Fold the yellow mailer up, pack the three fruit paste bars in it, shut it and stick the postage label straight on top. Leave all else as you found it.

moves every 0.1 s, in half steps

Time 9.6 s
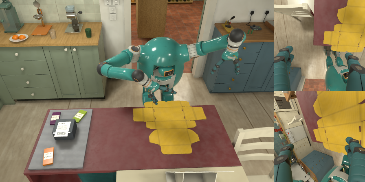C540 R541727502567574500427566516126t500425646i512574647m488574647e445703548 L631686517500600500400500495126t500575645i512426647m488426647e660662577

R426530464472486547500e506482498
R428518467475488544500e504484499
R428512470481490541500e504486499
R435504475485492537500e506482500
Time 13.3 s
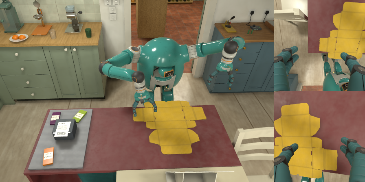C540 R513739483518596479402517492105t500438646i512560647m488560647e449700545 L623702507496600492400496496105t500562646i512440647m488440647e661668572

R515540465490500498500t500506500i500489500m500489500 L457580452487502506500t500494500i500511500m500511500
R513544464492502500500t500506500i500488500m500488500 L459582451487502506500t500494500i500511500m500511500
R513544464492502500500t500506499i500489497m500489497 L460580450488502505500t500494499i500511497m500511497
R513544467493500501500t500507500i500489493m500489493 L458580449488502505500t500493500i500511493m500511493
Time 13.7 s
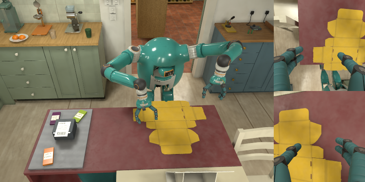C540 R517748475519594473402517491083t500446646i512546646m488546646e452704543 L614719496492598484400492498084t500554646i512453646m488453646e660673567

R512546468494500502500t500508500i500487487m500487487 L456580451487500506500t500492500i500513487m500513487
R512548471t500509498i500488487m500488487 L459582451488500508500t500491498i500512487m500512487e483526469
R512548471499502501500t500509494i500496493m500496493 L459582451488502508500t500491494i500504493m500504493
R510546472500502503500t500509491i500497496m500497496 L460580450487502506500t500491491i500503496m500503496
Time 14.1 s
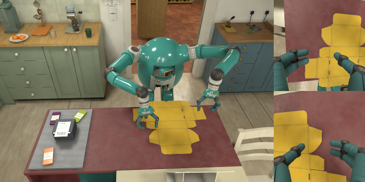C540 R519756469518594471402516491060t500455645i512532633m488532633e457709540 L606734486488597477401488499060t500545645i512468633m488468633e656679560

R510544475t500511487 L460582450487500506500t500490488i500502498
R507536478500500503500t500511494i500499499 L466582450490500504500t500489493i500501499m500501499
R505528485t500509501i500494497m500494497 L472584450493500501500t500490500i500506497m500506497
R503520489499500501500t500497503i500499500m500499500 L480582451496500498500t500502502i500501500m500501500
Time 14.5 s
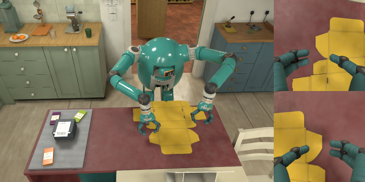C540 R521766464516594471401514491043t500469634i512530631m488529630e462713537 L597754474485594470401484501044t500531634i512470631m488470631e650689551

R503514492t500499495 L487576455499498496500t500501496
R502506496i500502501m500502501 L491556465499498496500t500501494i500498501m500498501
Rt500504497i500496499m500497499 L494536478t500495496i500504498m500504498
Rt500499500i500501500m500501500 L498516491t500501499i500499500m500499500
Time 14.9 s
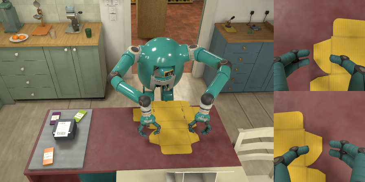C540 R521768463515594470401513491043t500469630i512529631m488529631e463714537 L594767466487594469401486500043t500531630i512471630m488471631e643697545

Rt500500499 Lt500500499m500499500
L500500500
hold
R501504499 L500502500501500499500
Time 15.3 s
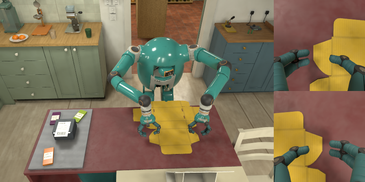C540 R521768463515594470401513491044t500469629i512530631m488530631e463714537 L594768466487594469401487500043t500531629i512470631m488470631e642697545

R506518500507502505500 L500514500507500496500
R511536503515502508500 L499528499516498494500
R515544502519502510500 L500536497519496491500
R514544501516502509500 L499534496517498493500
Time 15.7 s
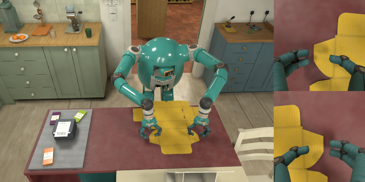C540 R523774463510597479401509493044t500469629i512530631m488530631e470716535 L594773466492597478400491497043t500531629i512470631m488470631e636701542

R510534502511502506500 L496526498512498495500
R507520502 L493518501
R513512502 L490508501
R517510501 L486506499
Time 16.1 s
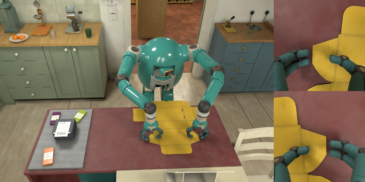C540 R525778464507598483400506495044t500469629i512530631m488530629e476718533 L593776466494598483400493496043t500531629i512470631m488470630e631704540

R517510501 L486504499
R511508501499498496500 L487502498500502503500
R507502502499496484500m500500503 L492496500498504515500
R504494502500496470500 L497490500498504531500m500500502
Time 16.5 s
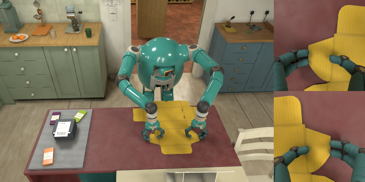C540 R527778464511598483401510493045t500469629i512531631m488531629e476718534 L591776466490598482401489498044t500531629i512469631m488469630e632704541

R503486500501494462500m500499503 L499482501498506537500
R503480500501492459500 L500478500496506538500
R503472500501494459500 L497468500498506540500m500503500
R504464502501494462500m500496500 L496462501498506540500m500505499e537508515
